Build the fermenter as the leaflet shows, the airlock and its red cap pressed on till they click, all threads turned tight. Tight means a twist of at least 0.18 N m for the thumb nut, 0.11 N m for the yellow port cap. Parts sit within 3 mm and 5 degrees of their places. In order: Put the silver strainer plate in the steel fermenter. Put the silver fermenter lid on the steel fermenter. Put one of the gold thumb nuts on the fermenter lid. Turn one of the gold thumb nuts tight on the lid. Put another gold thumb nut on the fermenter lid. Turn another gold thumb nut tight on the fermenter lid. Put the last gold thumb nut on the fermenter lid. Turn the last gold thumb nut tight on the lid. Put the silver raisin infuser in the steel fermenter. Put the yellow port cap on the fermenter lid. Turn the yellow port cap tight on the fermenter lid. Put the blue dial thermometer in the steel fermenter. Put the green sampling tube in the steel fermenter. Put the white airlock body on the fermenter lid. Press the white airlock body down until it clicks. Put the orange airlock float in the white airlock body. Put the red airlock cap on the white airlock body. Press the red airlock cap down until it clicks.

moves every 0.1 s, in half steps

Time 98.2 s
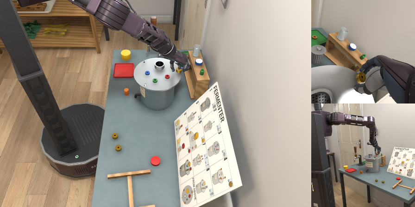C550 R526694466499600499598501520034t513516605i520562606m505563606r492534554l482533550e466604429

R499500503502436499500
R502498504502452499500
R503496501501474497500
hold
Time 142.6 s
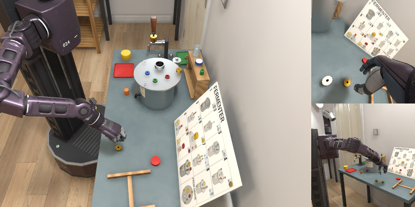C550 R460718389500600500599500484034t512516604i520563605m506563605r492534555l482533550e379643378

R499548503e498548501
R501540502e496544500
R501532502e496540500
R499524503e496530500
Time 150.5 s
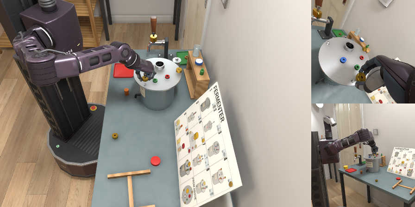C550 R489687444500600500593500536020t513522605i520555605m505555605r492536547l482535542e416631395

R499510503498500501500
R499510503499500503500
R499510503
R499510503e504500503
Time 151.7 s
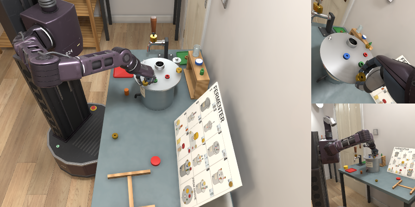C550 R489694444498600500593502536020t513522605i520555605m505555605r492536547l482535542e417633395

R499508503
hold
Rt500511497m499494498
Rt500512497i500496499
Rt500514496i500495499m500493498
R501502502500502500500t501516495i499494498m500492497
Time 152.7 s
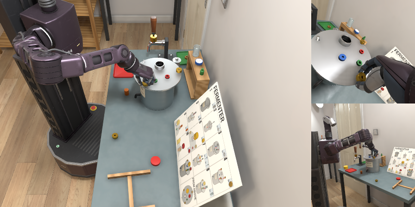C550 R489694444499600500600501507019t512523604i520554605m505555605r492536547l482535542e419632396

R503502501499608498500
R503502501499614498500e558460574
R502502499498616501500e561436602
R500502500498618501500e558424628
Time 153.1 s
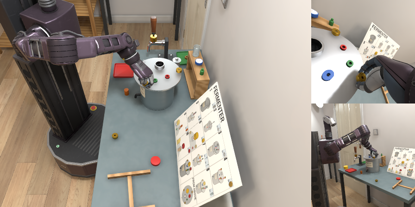C550 R490695444499600501577501436019t511523604i520554604m505555605r492536547l482535542e429624409

R500502500498618501500e550436636
R499500498497616499500e545470616
R499500498497616499500e543496602
R499502498498612501500e536500602
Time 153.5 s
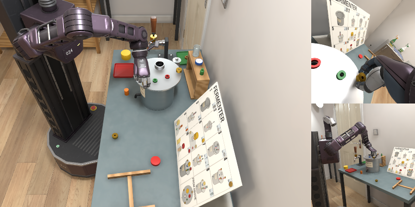C550 R490695444500600500508500400019t511523605i520553604m505555605r492536547l482535542e438616432

R500500500500576500500t504518494i499495499e522498578
R498500501500534500500
hold
hold
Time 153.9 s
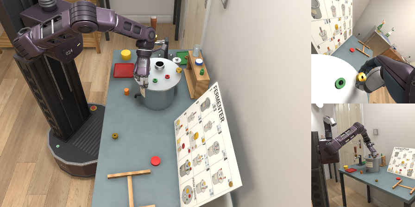C550 R490695444500600501484501401019t512523604i520554605m505555605r492536547l482535542e441616442

hold
R500498500500496500500t501510497i499497499m500495498
R500494500500486500500t500501500i500499500m500499500
R500494500500452500500t500498500i500502500m500502500e486496453
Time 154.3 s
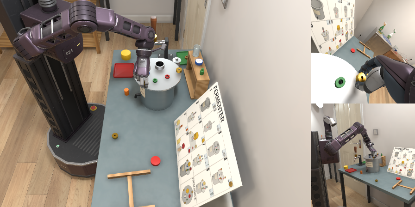C550 R490694444500600501488501401020t512522604i520554605m505555605r492536547l482535542e440616441

R500496500500418500500t500496500i500504500m500504500e475500421
R500498500499396498500t500494500i500507500m500507500r500500501l500500501
R500498500499392498500i500507500m500507500r500499503l500499503
R498498505500390500500t500497500m500504500r500498506l501498505e454506405
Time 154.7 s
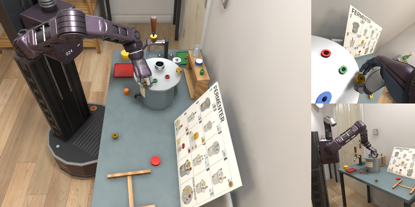C550 R490694444500600500557500418033t513516605i520561605m505562605r492535548l481535544e434614427

R498498505501392502500i500502500r500500504l500499503e453536385
R500500500502392499500r500499502l501498503
R502500499502392499500t500501500r500500502l501499502
R499500503500392500500l501499502
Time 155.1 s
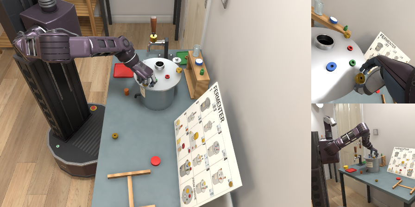C550 R490694444499600500597501477034t512516605i520563605m505563605r492534552l482532548e424620407

R500500504500392500500r500500503
R499500503502402499500l500500501
R503500501502414499500l500500501
R503498501501430497500r500500501e490554465
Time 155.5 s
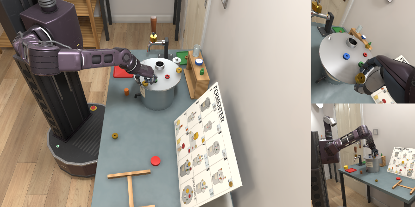C550 R490694444500600500591500540034t513516605i520563605m505563605r492534555l482532549e418625399

R501498502501458497500
hold
hold
hold
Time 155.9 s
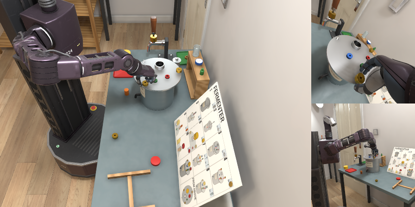C550 R490694444501600500586499551034t513516605i520563605m505563605r492534555l482532550e417631395

R501500502498500501500t500505500i500496500m500495500
R501500502499502503500
Rt500505500i500496500m500495500
R499500503500502500500t500499500i500496500m500495500
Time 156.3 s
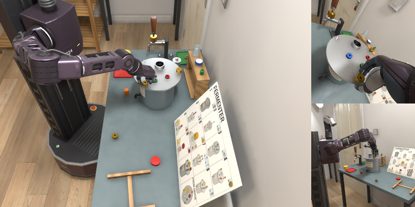C550 R490694444499600500586500551026t513520605i520559605m505558605r492534555l482532550e418631396

R499500503500504500500t500499500i500496500m500495500
R499500503500506500500i500496500m500495500
R499500503498508501500i500496500m500495500
R499500503498510501500i500496500m500500499
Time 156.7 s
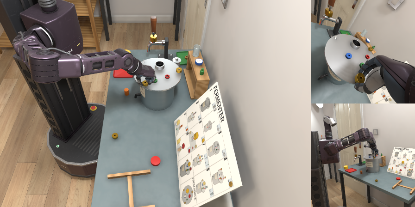C550 R490694444499600500588501547023t512519605i520554605m505554606r492534555l482532550e418630396

R499498503500516500500t500502500i499500500m500498499
R499500503500528500500t501509498i499497499m500496498
R496500502498554501500t501515496i499495498m500493497r500500497l500500498e506484513
R498500501498578501500i499494498m500493497l501500498
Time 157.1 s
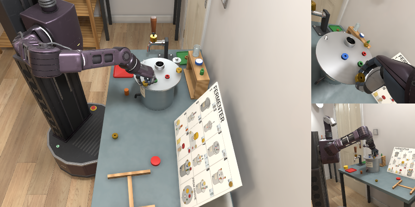C550 R490694444499600500597501522020t512522604i520555605m505554605r492534554l482532549e418627398

R499498503499594498500t502513497i499492498m500491497
R501498502499600498500t502514497i498491498r500500498l501501498
R501498502499602498500t503516496i498491497m499490496r500500498l500500498
R499498503500602500500t503517495r500500498e552474570
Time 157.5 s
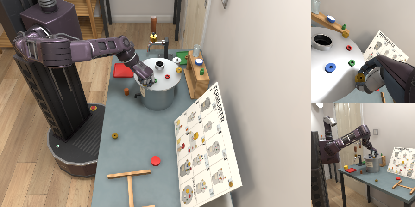C550 R490694444499600500590501457019t511521604i520553605m505552605r492534551l483533546e425624405

R499498503500604500500r500500498l500500498e551464586
R499498503500604500500m500491497r500500498e548458603
R499498503498604501500e542458613
R499496503500604500500r499501498l500501499
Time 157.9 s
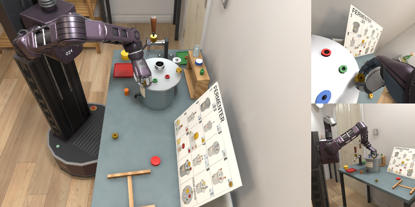C550 R489694443499600500542500409019t511521604i520553605m505552605r492534549l482533545e434617424

R500498504500604500500e537496589
R499500503500602500500e531498596
R500498504500572500500e519492580
R502496504t505518495i499492498m499491496r500501499l500501499
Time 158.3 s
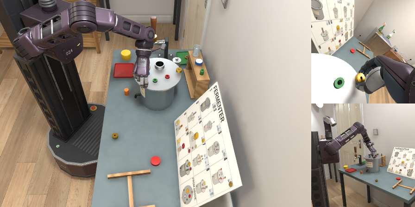C550 R489694444500600500488500401019t511522604i520553605m505552606r491535548l482534544e440616441

R502498504502508499500
hold
hold
R501498502500496500500t503510498i499495499m500494498
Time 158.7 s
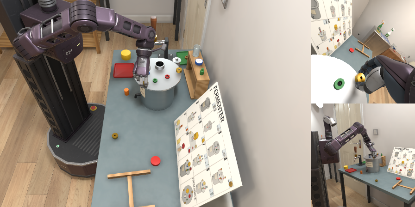C550 R489694444500600500484500401019t512522604i520554605m504552606r491536547l482535543e441616442

R501498502500484500500t500502500i500499500m500499500e497500484
R501500502500452500500t500498500i500502500m500502500e488502448
R504500503502416499500t500496500i500504500m500504500e476498423
R504500503502396499500t500493499i500507499m500510499r500499501l500500501
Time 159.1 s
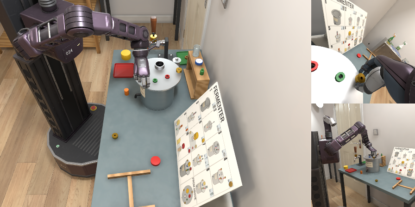C550 R490694444500600500522500403025t512519604i520557605m504556606r491536547l482535543e438615434

R501498502502390499500t500493500i500507500m501510499r500498503l500500502
R497498504501390502500t501498500m501507499r500499505l500499503e454508406
R497500504501392502500i500502500m501502500l501498505e453540385
R501502502502392499500r500500502
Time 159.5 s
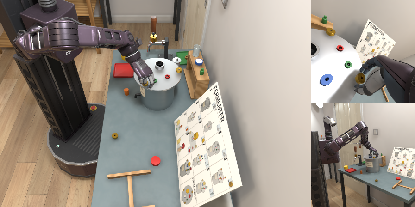C550 R490694444499600500583501444035t512515604i520563605m505564605r492534552l482533547e430617416

R500500500502390499500r500500502l500500502
R499498503500390500500m500499500l500500502
R499498503500392500500r500500502
R501500502502402499500r500500502
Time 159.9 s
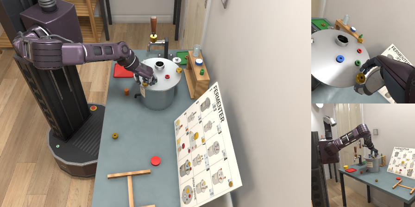C550 R489694444499600499600501506035t512516604i520563605m505563605r492534554l482533549e420623402

R503500501502412499500
R504498503501428497500r500500501e489556463
R501500502501458497500
hold
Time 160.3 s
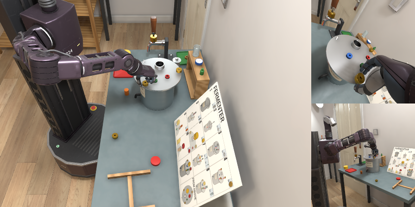C550 R490694444500600500586500551034t512516604i520563605m505563605r492534555l482533550e417631395

hold
hold
R500498504t500505500i500496500m500495500
R499498503498502501500
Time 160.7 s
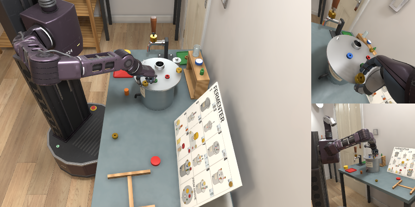C550 R490694444500600500586500551031t513517604i520561605m505560605r492534555l482533550e417631395

Ri500496500m500495500
R499500503498502501500t500504500i500496500m500495500
R499500503500504500500t500499500i500496500m500495500
R499500503500506500500i500496500m500495500
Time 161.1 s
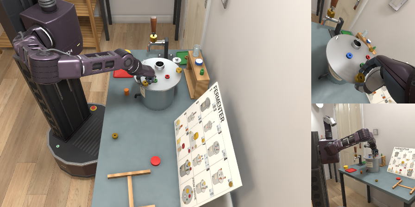C550 R490694444500600500587500549023t512519605i520556605m505555605r492534555l482533550e418631396

R499500503500508500500i500496500m500495500
R499498503500510500500i500496500m500500499
R499498503500518500500i500496500
R499500503500528500500t501505500i500499500m500497499
